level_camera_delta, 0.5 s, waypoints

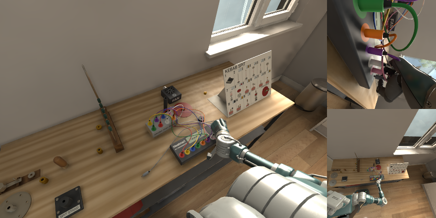R 324 682 448, 70 58 41, -51 0 86, 1, tips 17 35 106, 18 57 108, 7 45 63, -10 43 55, -22 42 50. Base. Camera 740, 0 76 66, 100 0 0

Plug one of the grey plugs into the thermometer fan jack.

R500503497500500500499t504526482i505476481m500500500r500500501l501499501 B500500500
